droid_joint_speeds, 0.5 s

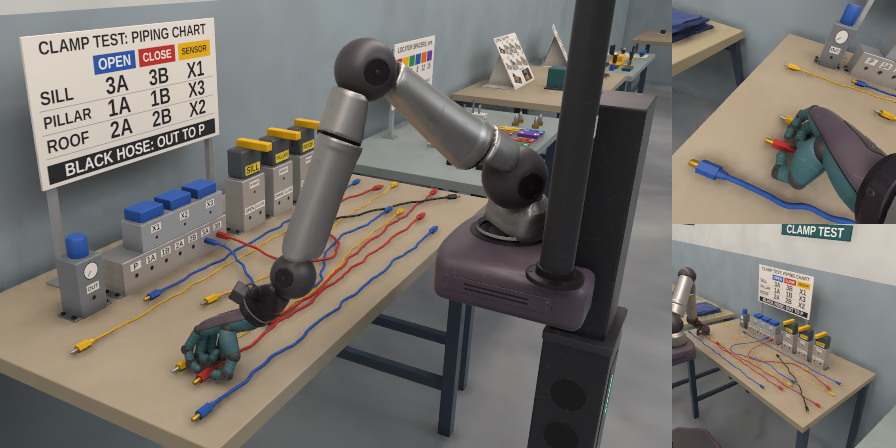R joints -46 56 7 103 43 -28 10, 435 430 -1, 0 42 -91, 100 -1 0, 12, tips 17 28 106, 17 66 108, 6 43 74, -10 40 66, -21 39 60. Torso joints 742. Base. Camera -234 1180 671, 46 -81 -37, -87 -50 2

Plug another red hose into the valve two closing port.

[0.00, 0.01, 0.00, -0.01, 0.00, 0.00, 0.00, 0.95, 0.000, 0.009, -0.001, 0.000, -0.010, 0.000, 0.000, 0.000, 0.000, 0.000, 0.000, 0.000, 0.000, 0.000, 0.000, 0.000, 0.000, 0.000, 0.000]
